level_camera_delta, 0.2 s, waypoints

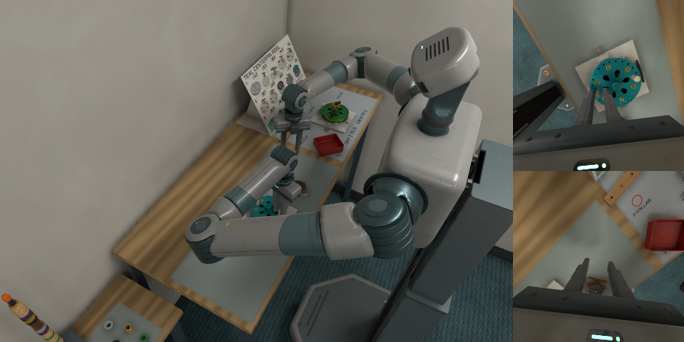R 127 1035 1069, 0 100 0, 99 0 15, 45. L 77 1067 796, 0 100 0, -70 0 72, 21. Base. Camera 1139, 0 73 68, 100 1 0

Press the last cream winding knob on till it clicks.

R500500500 L499465500500500500500 B500500500
